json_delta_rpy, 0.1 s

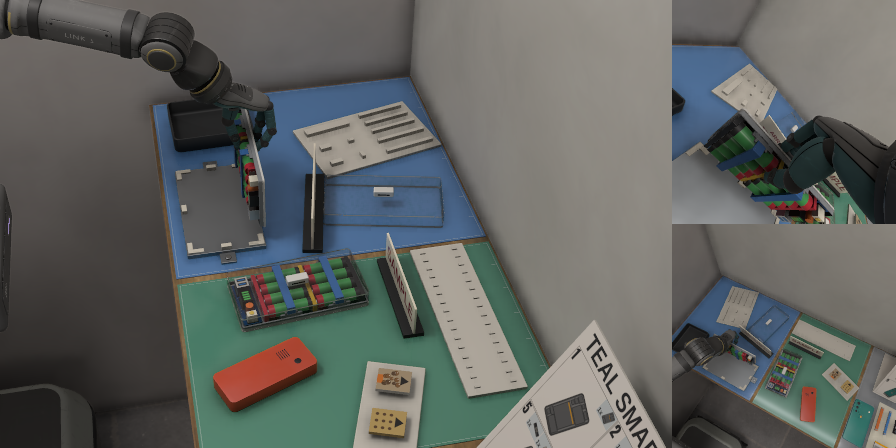R 578 -33 118, 1 -2 -100, 100 -1 1, 13, tips 13 19 105, 20 44 106, 4 45 106. Base. Camera 435 -1280 1043, 16 74 -66, 98 -21 1

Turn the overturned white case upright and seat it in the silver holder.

{"arm": {"position": {"x": -10.9, "y": -0.2, "z": -0.2}, "rotation": {"roll": -0.2, "pitch": 2.1, "yaw": 0.2}, "grip": 0.00, "middle": {"middle_x": -0.3, "middle_y": 0.0, "middle_z": 1.0}}}
